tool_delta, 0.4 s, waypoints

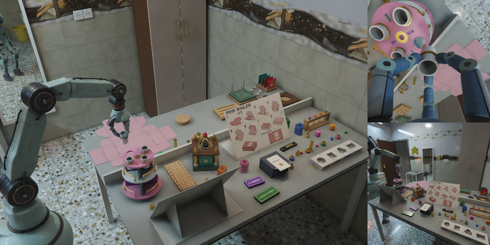R -338 937 1308, -1 100 -1, -61 0 79, 31, tips 0 -24 147, 20 11 147, -21 12 146. Base. Camera 1271, -2 56 83, 100 4 0

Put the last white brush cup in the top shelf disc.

R487475508502499504485t500508497i491493495m507495497 B500500500
